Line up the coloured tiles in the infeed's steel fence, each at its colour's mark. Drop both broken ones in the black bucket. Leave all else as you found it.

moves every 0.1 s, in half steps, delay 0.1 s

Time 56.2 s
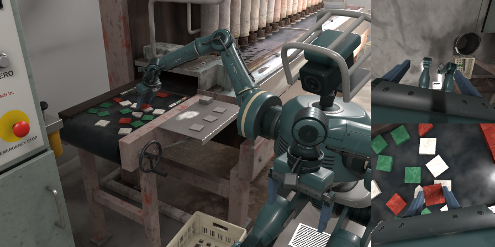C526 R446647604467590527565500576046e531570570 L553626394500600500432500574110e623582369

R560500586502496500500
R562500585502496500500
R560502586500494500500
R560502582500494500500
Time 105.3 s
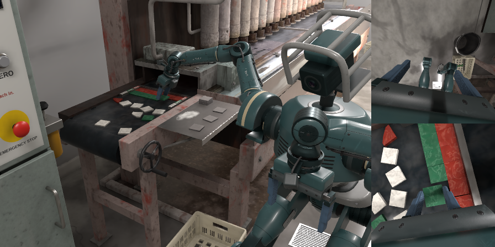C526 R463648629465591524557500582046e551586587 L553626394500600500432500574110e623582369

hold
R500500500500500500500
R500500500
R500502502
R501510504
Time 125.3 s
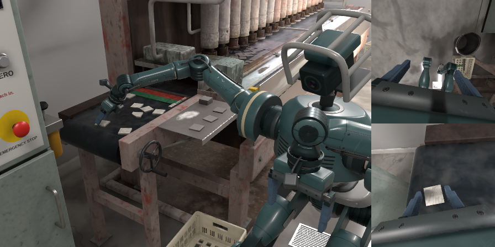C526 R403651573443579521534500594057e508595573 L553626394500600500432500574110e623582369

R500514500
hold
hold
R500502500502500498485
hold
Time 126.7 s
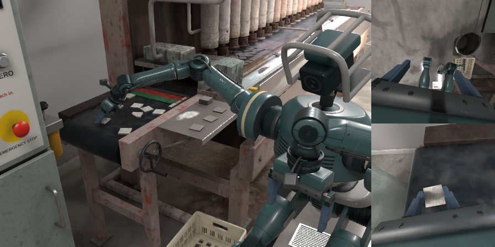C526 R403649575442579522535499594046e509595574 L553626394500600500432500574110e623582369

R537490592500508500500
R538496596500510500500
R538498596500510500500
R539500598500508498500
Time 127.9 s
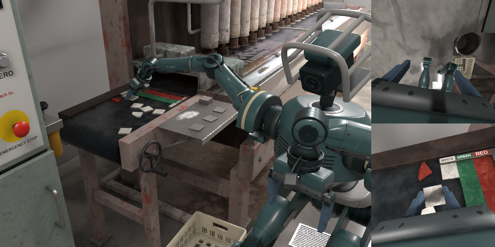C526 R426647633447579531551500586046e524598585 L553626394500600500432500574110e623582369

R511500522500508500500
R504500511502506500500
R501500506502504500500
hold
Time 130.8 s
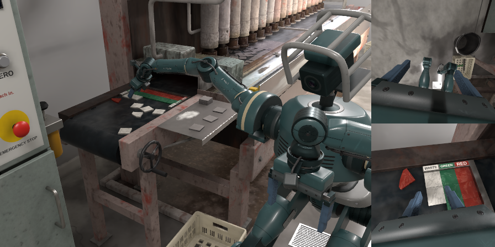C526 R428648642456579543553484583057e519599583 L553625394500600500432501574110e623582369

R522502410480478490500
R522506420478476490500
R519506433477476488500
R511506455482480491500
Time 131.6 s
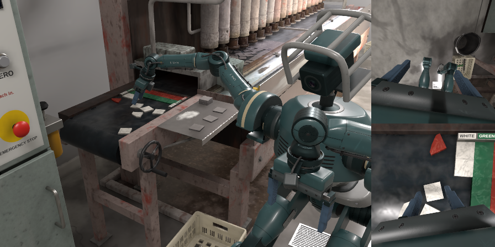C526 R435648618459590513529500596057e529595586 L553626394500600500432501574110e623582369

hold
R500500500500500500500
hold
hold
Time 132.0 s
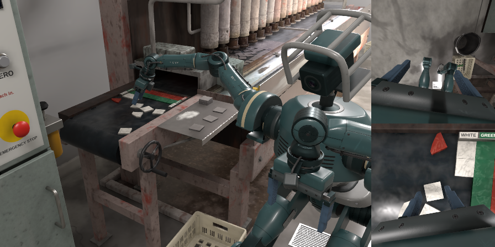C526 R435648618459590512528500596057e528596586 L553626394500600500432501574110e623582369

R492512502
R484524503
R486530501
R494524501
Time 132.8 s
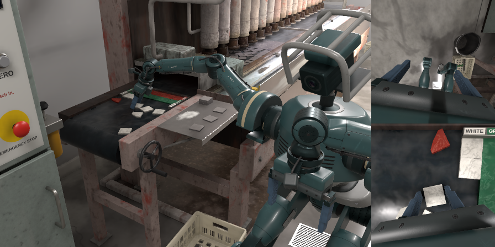C526 R433653618458590512528500596057e526598586 L553626394500600500432500574110e623582369

hold
hold
hold
hold
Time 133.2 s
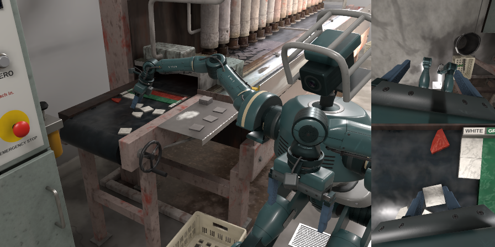C526 R433653618458590512528500596047e526598586 L553626394500600500432500574110e623582369

hold
R498488500
R500476502500502500500
R506468517500510500500
R511472533500518500500
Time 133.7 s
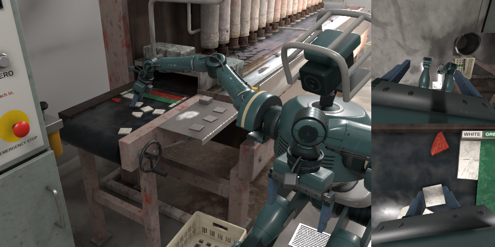C526 R433650618458590512529500596046e526597586 L553626394500600500432501574110e623582369

R512482540500522500500
R513490542500524500500
R514498546500524498500
R513502544500522498500
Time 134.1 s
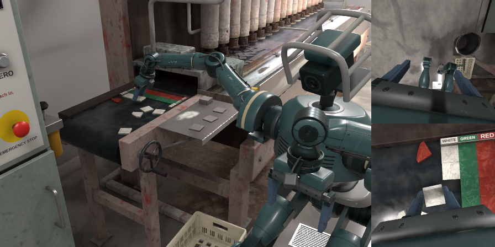C526 R435647627461590519544501590046e525596585 L553626394500600500432500574110e623582369

R511504534500518500500
R509502523502514500500
R502502512502510500500
hold
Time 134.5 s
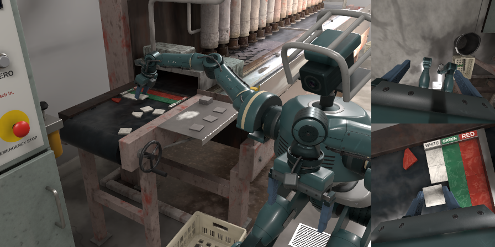C526 R437648633464590523555500584046e523597584 L553626394500600500432500574110e623582369

R500500502
hold
hold
hold
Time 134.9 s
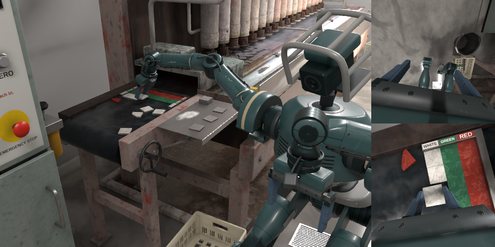C526 R437648633465590524556500583046e523597584 L553626394500600500432500574110e623582369

R502512502498500502500
R503524504
R501528504
R497524505
R493514506
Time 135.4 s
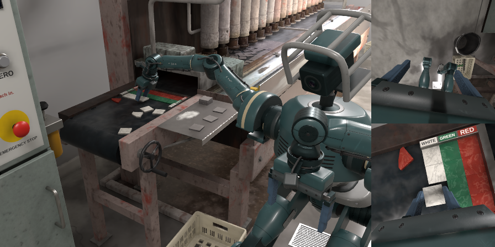C526 R438652634464590523556501583046e524598585 L553626394500600500432500574110e623582369

R489504508500500500510
R493500506500500500507
hold
hold
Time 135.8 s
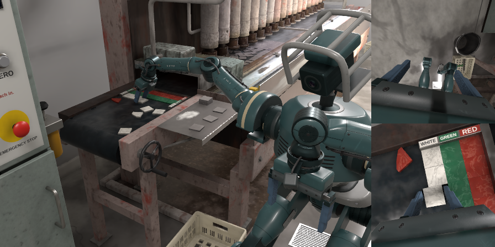C526 R436654635464590523556501583053e521601584 L553626394500600500432500574110e623582369

R500498500502500500500
R498494498513500491500
R500492498525500485500
R510494510523500485500
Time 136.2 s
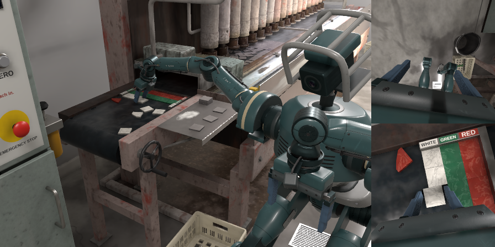C526 R436653635467590528556494583053e520600584 L553626394500600500432501574110e623582369

R520494529514500491500
R518498527
hold
hold
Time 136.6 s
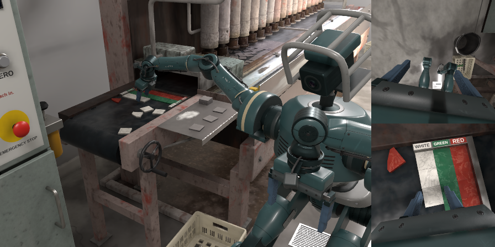C526 R439652639472589537555484582054e520597582 L553626394500600500432500574110e623582369

hold
R497486495
R495474487500502500503
R503474463496508503500e518474498
R514484440495516505500e535460501
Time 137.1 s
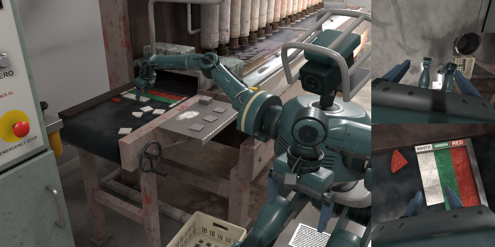C526 R438649637472589537556484581057e520596582 L553626394500600500432501574110e623582369

R522490428493522506500
R524496428491522506500
R522502426491522508500
R522504428491522508500
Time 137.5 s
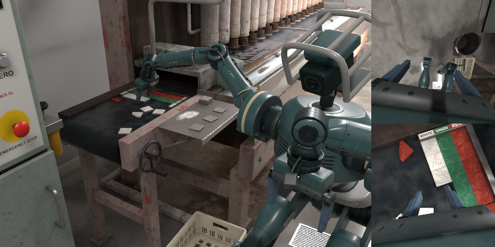C526 R443647622474590536568490573057e527587581 L553626394500600500432501574110e623582369

R523504432491522506500
R521506443491522506500
R514504458493518506500
R507502476495514503500
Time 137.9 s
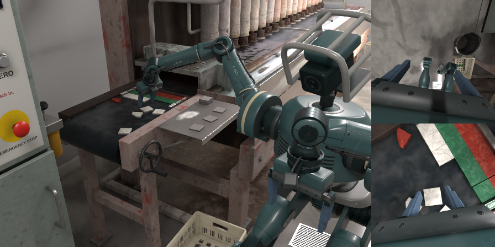C526 R447648609475590535579498562057e532579578 L553626394500600500432501574110e623582369

R504500489496508503500
hold
hold
R500502500
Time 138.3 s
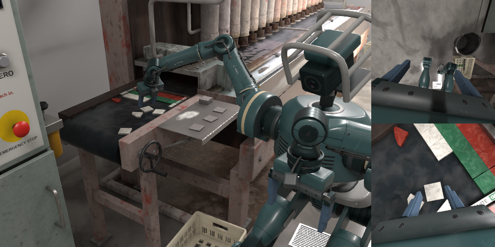C526 R448648607475590535582500558057e533577577 L553626394500600500432501574110e623582369

hold
hold
R495514505498500498500
R490526512496500499500
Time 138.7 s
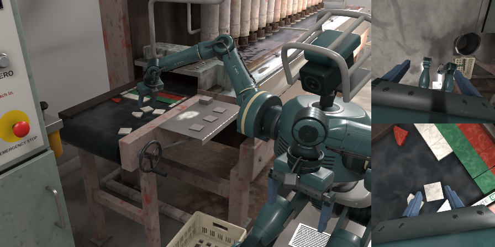C526 R448648607475590535582500558057e533577577 L553626394500600500432500574110e623582369

R490530510
R497524505
R500514502
hold
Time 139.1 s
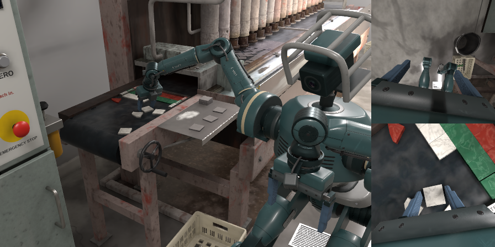C526 R446654609476591533582501558057e530580578 L553626394500600500432500574110e623582369

R500504500
R500504500500500500485
hold
R498504498498500500500
R498504498
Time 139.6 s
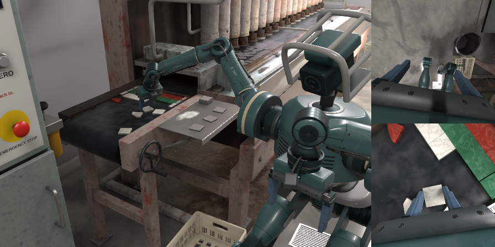C526 R447654609476591534582501558047e530580578 L553626394500600500432500574110e623582369

hold
hold
R498490498
R498478502498498500500
R500468520500490500500
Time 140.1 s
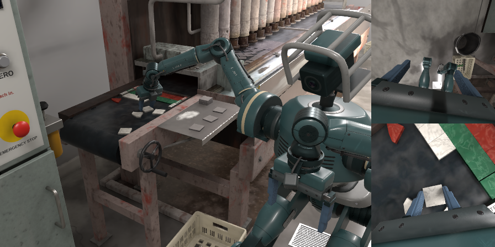C526 R446653609476591533582501558047e530580578 L553626394500600500432501574110e623582369

R504472538502478500500
R504482548502472502500
R503490553500472502500
R503498553500472502500
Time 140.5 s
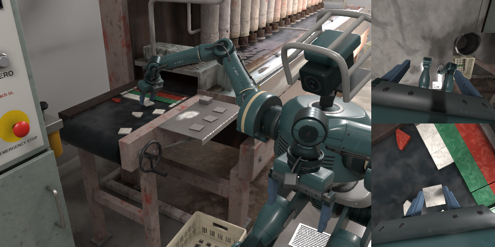C526 R447648615471591530574501568046e534582581 L553626394500600500432500574110e623582369

R502502551502472500500
R502502538502476500500
R501502524502484500500
R502502510502492500500
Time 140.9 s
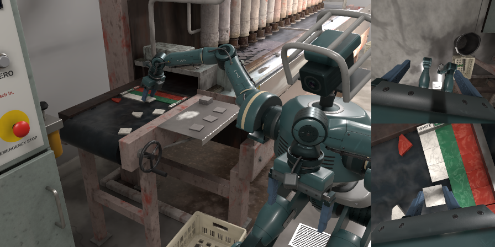C526 R447648625466591524559501581046e536589585 L553626394500600500432500574110e623582369

R501500504500496500500
hold
hold
hold
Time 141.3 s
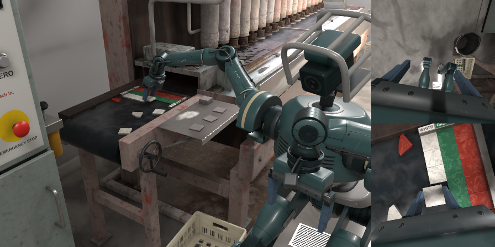C526 R447648627465591523556501583046e536590586 L553626394500600500432500574110e623582369

R500512502500500502500
R501524504
R501528504498500502500
R497522505
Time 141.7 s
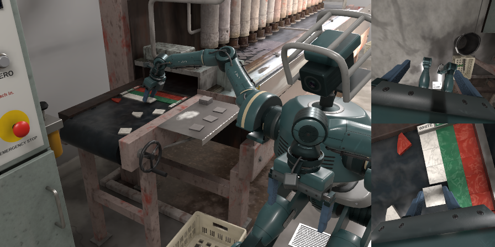C526 R447650627464590523556501583046e537591586 L553626394500600500432500574110e623582369

R493512506
R489504508500500500510
R493500506500500500507
hold
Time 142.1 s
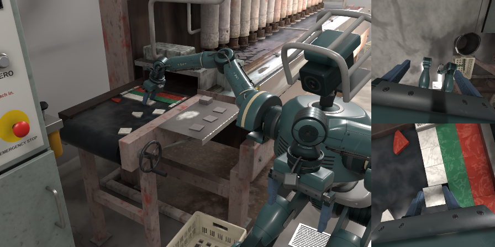C526 R446653628463590523556502583052e535593587 L553626394500600500432500574110e623582369

hold
R500500500504500497500
R500496498514500491500
R501492496525500483500
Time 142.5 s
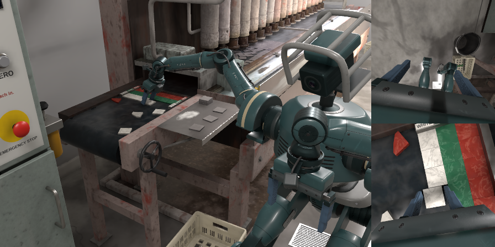C526 R446653629465590524556500583053e534593587 L553626394500600500432501574110e623582369

R513490512523500485500
R520494529514500491500
R518498527
hold
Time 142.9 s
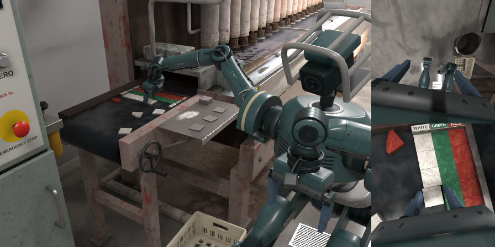C526 R448652632473589537555483582054e532588584 L553626394500600500432501574110e623582369

hold
hold
R497486496e500502502
R493474485500498500503
R487474458498494500500
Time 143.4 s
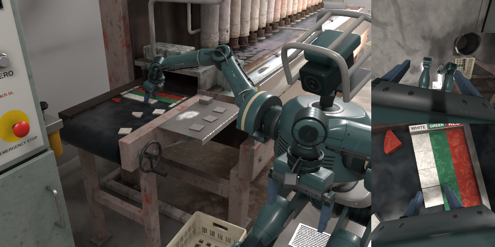C526 R448651632472589537555483582054e532589584 L553626394500600500432501574110e623582369

R482484430496488501500
R480492412494484501500
R479496406494482501500
R480498402494484501500
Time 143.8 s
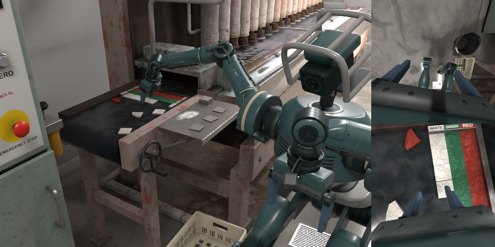C526 R445647619469590532549486586057e534585583 L553626394500600500432501574110e623582369

R480502402494484501500
R480502402494484501500
R478502402495482503500
R478502402495482503500
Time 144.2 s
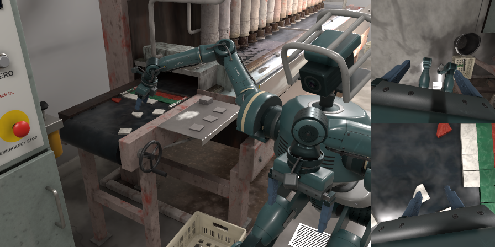C526 R441647599465590525539489592057e534582581 L553626394500600500432501574110e623582369

R480502402494482501500e487502497
R480502404494484501500e481504496
R478504404494484501500e478504494
R478504402494484501500e474504493
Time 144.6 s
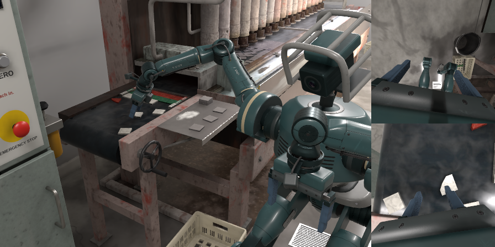C526 R437647579461590518527493596057e531581579 L553626394500600500432501574110e623582369

R480504404494484501500
R483502418495484503500
R486502433495482503500
R491500455495484503500
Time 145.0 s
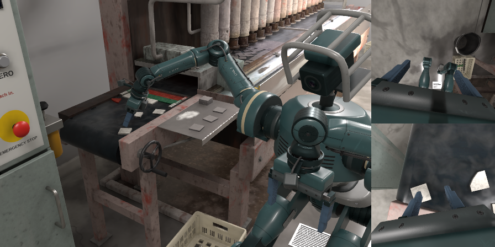C526 R433648560459590510516497599057e526582578 L553626394500600500432501574110e623582369

R495502475496488501500
R498500488498492500500
R499500494
hold
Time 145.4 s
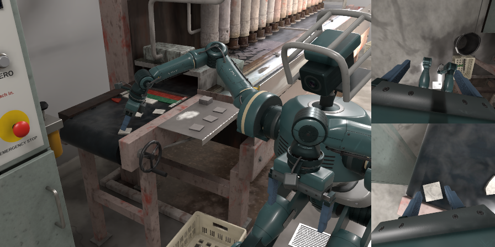C526 R431648553457590504507499600057e524584578 L553626394500600500432501574110e623582369

hold
hold
R492512502
R484524503500502498500
R486530503
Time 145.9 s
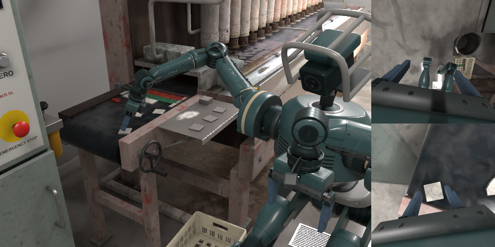C526 R431649553457590503507500600057e523584578 L553626394500600500432500574110e623582369

R494524501
hold
R502504500
hold
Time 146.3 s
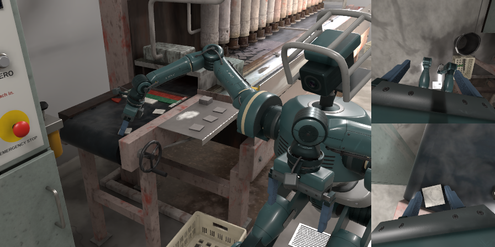C526 R429653553458590503507500600057e521586578 L553626394500600500432500574110e623582369

R500502500500500500485
R500502500
hold
hold
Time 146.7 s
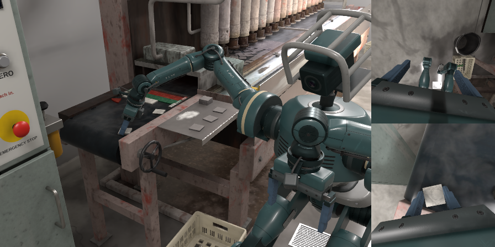C526 R429653553457590503507500600047e521586578 L553626394500600500432500574110e623582368

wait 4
R500488502
R501476506500502500500
R513468532500508500500
R525472560500514500500
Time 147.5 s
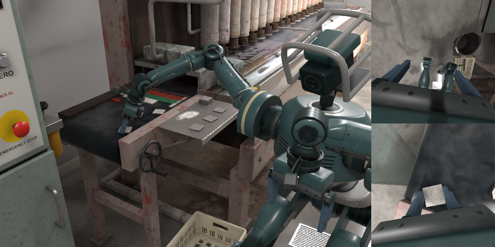C526 R429651554458590504508500600046e522586578 L553626394500600500432501574110e623582369

R535482583500518500500
R539490592500518500500
R540496598500518500500
R541498600500518500500
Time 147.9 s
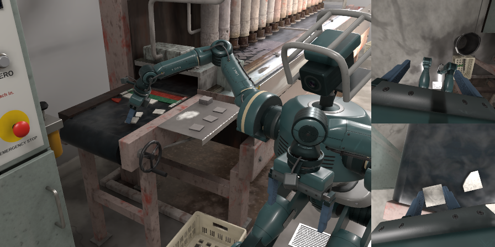C526 R436647569458590508519500598046e531582580 L553626394500600500432500574110e623582369

R540500598500518500500
R540502598500520500500
R540502598500520500500
R540502598500518500500e533512514
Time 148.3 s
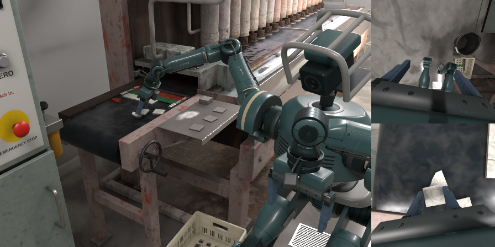C526 R444647589459590513532501595046e540582583 L553626394500600500432500574110e623582369

R540502598500518500500e529516514
R540502594502518500500e523514512
R535500583502518498500
R527500564500518500500
